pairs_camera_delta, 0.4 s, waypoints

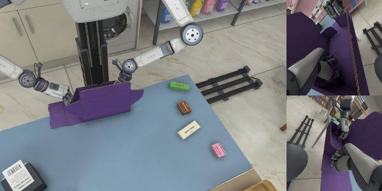R -388 16 1163, 10 57 82, 99 -8 -7, 0, tips 15 42 124, 21 51 126, 4 50 125, -12 51 122, -28 53 109. L -150 33 1209, -2 68 73, 71 -51 49, 26, tips 15 -26 124, 21 -67 126, 4 -67 126, -12 -68 121, -28 -70 109. Base. Camera 1856, 9 -57 -81

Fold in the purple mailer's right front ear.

R: position x=+59 y=+8 z=-5 rotation rx=+2.1 ry=-3.4 rz=-15.0 grip=+1 thumb thumb_x=+0 thumb_y=+4 thumb_z=-1 index index_x=+0 index_y=-3 index_z=-1 middle middle_x=+0 middle_y=-1 middle_z=+0 ring ring_x=+0 ring_y=+1 ring_z=+0 little little_x=+0 little_y=+0 little_z=+0 | L: position x=+0 y=+3 z=+6 rotation rx=-0.2 ry=-0.5 rz=+0.2 grip=-1 thumb thumb_x=+6 thumb_y=+1 thumb_z=+1 index index_x=+0 index_y=+0 index_z=-1 middle middle_x=+0 middle_y=+0 middle_z=+0 little little_x=+0 little_y=-1 little_z=+0 | base forward=+0 left=+0 turn_left=+0.0
